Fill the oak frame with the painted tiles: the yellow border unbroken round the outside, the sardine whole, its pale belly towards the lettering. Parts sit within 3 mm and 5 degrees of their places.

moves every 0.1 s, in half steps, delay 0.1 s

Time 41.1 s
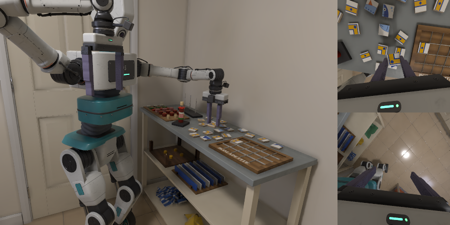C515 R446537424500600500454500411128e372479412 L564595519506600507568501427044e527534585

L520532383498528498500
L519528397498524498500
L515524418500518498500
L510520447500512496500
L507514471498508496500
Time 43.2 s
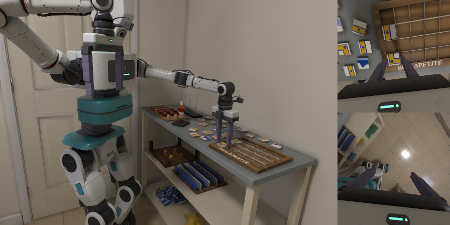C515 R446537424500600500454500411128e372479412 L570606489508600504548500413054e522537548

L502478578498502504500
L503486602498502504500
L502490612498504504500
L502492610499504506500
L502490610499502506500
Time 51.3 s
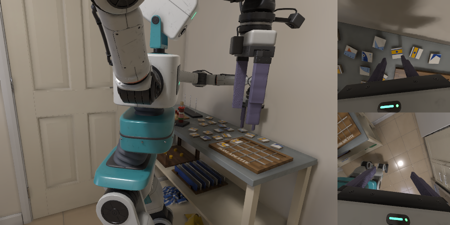C515 R539537366500600500488500401128e474479330 L617603532499600500571501430054e548538562

L518520498
L510508499
hold
hold
hold
L500510502
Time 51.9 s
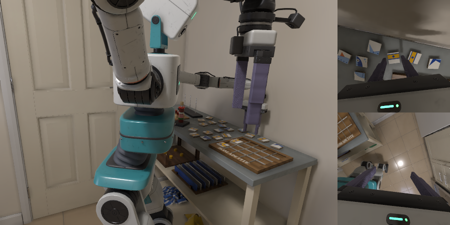C515 R539537366500600500488500401128e474479330 L621607531500600500571500430054e551540558

L500522502
L500522500
L500514498500502498500
L500506500
L500502500500500500500
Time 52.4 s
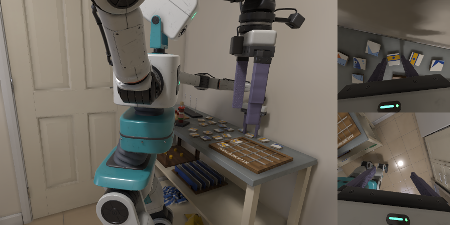C515 R539537366500600500488500401128e474479330 L621611531500600500571500429054e550541558

hold
L500500500500500500486
hold
hold
hold
hold
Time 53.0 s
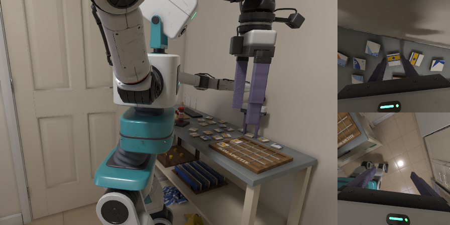C515 R539537366500600500488500401128e474479330 L621612531500600500571500430048e550541558

hold
L500498500
L500486500500500500494
L500470496
L498462480500502500500
L494462462500506500500
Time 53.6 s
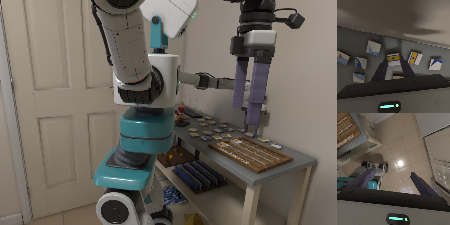C515 R539537366500600500488500401128e474479330 L620608531500600500571500430044e550540559

L489470437500512502500
L487482415500516502500e521492472
L486492403500518500500e523494467
L483498401500518500500
L484500403498516500500
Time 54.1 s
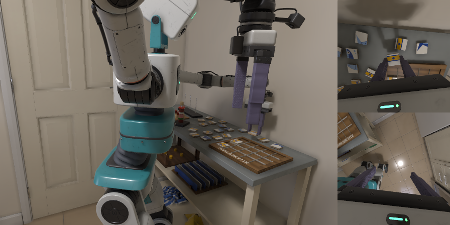C515 R539537366500600500488500401128e474479330 L618602512500600501562500422044e555538553

L484502405498516500500
L487508417500516500500
L489512435500512500500
L494514458498506500500
L496512478498504500500
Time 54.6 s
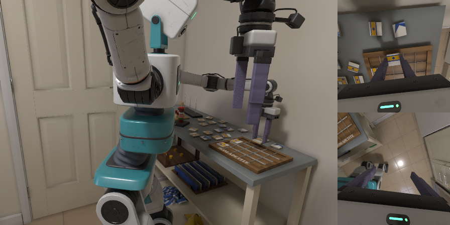C515 R539537366500600500488500401128e474479330 L614603488500600501550500413044e561541541

L499506490
hold
L500500500
hold
L500502502
L500512502
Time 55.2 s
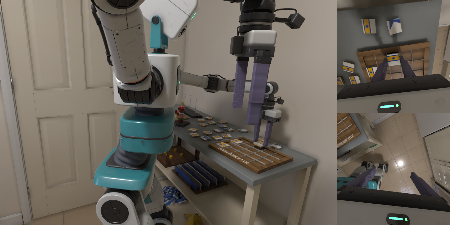C515 R539537366500600500488500401128e474479330 L614605485500600500548500413044e561542539

L498520500
L498520500
L500514500500500500510
L500508500
hold
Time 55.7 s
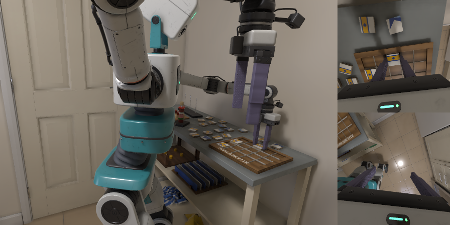C515 R539537366500600500488500401128e474479330 L614609485500600500549500413044e561543539

hold
hold
hold
L500498500
L500486500
L500472504
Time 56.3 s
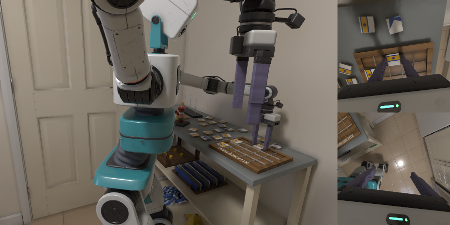C515 R539537366500600500488500401128e474479330 L614609485500600500549500413054e561544539

L495466527500504500500e493480527
L488468554500508500500e481480550
L479480587500512500500e466484574
L474494613500516500500
L471500622500516500500
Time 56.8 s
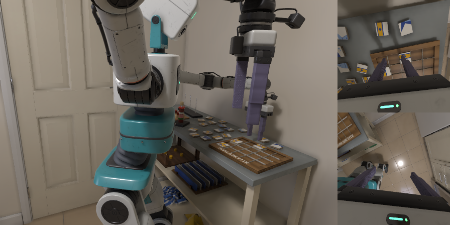C515 R539537366500600500488500401128e474479330 L610602500500600500542500409054e557539549

L469500622500516502500
L469500622500518502500
L471500622502518500500
L471502622502516500500
L471500622500516502500
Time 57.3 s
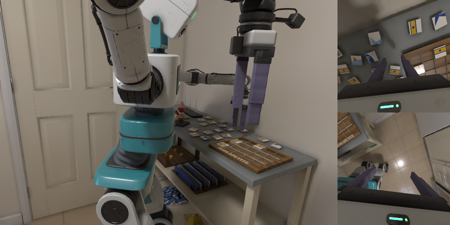C515 R539537366500600500488500401128e474479330 L601602534501600500526500404054e538537572

L471500622500516502500
L472502618502516500500
L475516601502514500500
L480528579500512500500
L487526552
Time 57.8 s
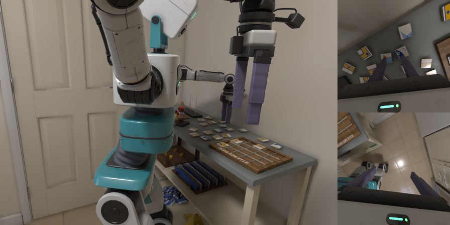C515 R539537366500600500488500401128e474479330 L593604565500600499512499401054e521533582

L493516529502504500500
L497508512
hold
hold
hold
hold
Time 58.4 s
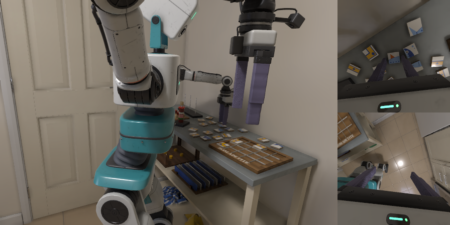C515 R539537366500600500488500401128e474479330 L591607571500600500509500400054e517533584

hold
hold
L502500498
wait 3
L500510502
L500522502
